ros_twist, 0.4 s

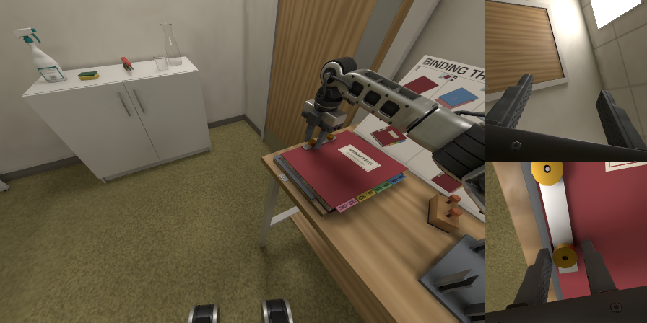R 547 -260 65, 0 0 -100, -90 -44 0, 33. L 352 384 389, 65 -43 62, -58 25 78, 70. Base. Camera 121 -5 413, 71 -4 -71, -6 -100 0

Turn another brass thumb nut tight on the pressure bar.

right_twist: {linear: {x: 0.000, y: -0.001, z: 0.000}, angular: {x: 0.00, y: 0.01, z: 2.21}}
right_gripper: {position: 0.033}
left_twist: {linear: {x: 0.000, y: 0.000, z: 0.000}, angular: {x: 0.00, y: 0.00, z: 0.00}}
left_gripper: {position: 0.070}
cmd_vel: {linear: {x: 0.000, y: 0.000}, angular: {z: 0.000}}
